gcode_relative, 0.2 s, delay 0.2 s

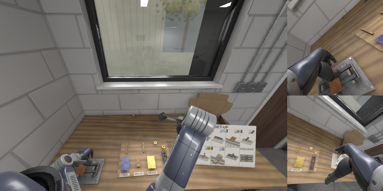R 466 -38 398, 0 0 -100, 100 0 0, 96, tips 15 -12 123, 21 106 124, 4 106 125, -13 107 122, -28 104 102. L 322 476 105, 3 1 -100, -95 -32 -3, 19, tips 15 -23 124, 15 -71 125, 6 -44 75, -10 -40 66, -21 -40 59. Base. Camera 118 31 803, 82 27 -51, 31 -95 0

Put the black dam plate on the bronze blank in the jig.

T1 G91 G1 X0.0 Y-0.4 Z0.0
T2 G91 G1 X19.4 Y-47.1 Z1.1 A0.1 B0.1 C-8.4 S33.0
